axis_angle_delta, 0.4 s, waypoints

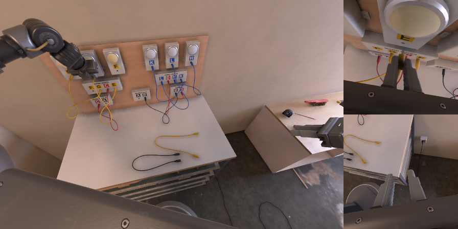R 487 -389 333, 44 48 -76, 74 -67 1, 25. L 619 550 352, 53 25 -81, 42 -91 0, 11. Base. Head 12 50. Camera 125 17 746, 63 14 -77, 21 -98 0

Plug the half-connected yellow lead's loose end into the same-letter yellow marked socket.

right position: 0.0 -0.1 0.0; rotation: 0.79 -0.07 -0.61 0.2
left position: 1.0 0.6 0.0; rotation: -0.88 0.45 0.15 0.6; gripper: 0.0
base: 0.0 0.0 0.0
head: -0.2 0.0
